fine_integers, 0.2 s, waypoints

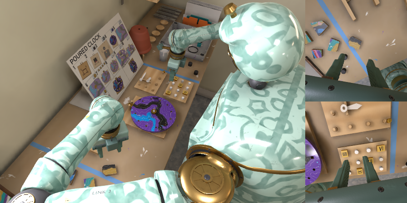R 405 -336 99, -1 0 -100, 25 -97 0, 30. L 364 172 157, 1 0 -100, -56 -83 -1, 50. Base. Camera 79 463 867, 31 -59 -75, -84 -54 9
40510,-33614,9878,31122,4016,-118,3049,36407,17188,15730,-30011,9141,-171,5003,0,0,0

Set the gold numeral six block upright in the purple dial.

41243,-38698,7965,31225,2915,-72,3049,36429,17204,15722,-30006,9138,-166,5003,1,0,-1
